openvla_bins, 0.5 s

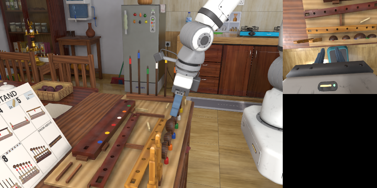R 102 46 727, -19 89 42, 25 -37 90, 34. Base. Camera 542, -1 -93 -36

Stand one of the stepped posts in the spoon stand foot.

90 169 59 130 128 141 80 128 128 128
